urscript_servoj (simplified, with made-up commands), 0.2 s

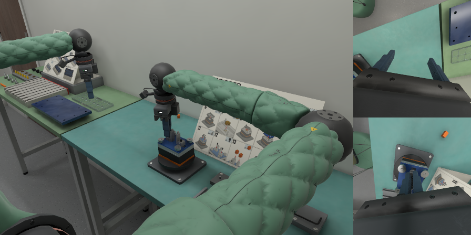R joints 86 22 -85 100 -94 94 -25, 741 72 981, 0 -1 -100, 98 21 0, 7. L joints 103 63 -98 98 96 -92 -10, 784 459 1064, 0 0 -100, 71 71 0, 88. Torso joints 643. Camera 6 -389 1487, 77 44 -46, 47 -88 -5
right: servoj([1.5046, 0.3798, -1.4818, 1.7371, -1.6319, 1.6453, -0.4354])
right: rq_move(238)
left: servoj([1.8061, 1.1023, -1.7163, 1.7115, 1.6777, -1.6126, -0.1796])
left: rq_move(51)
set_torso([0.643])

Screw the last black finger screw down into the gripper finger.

right: servoj([1.4948, 0.3801, -1.4703, 1.7328, -1.6409, 1.6482, 0.0035])
right: rq_move(255)
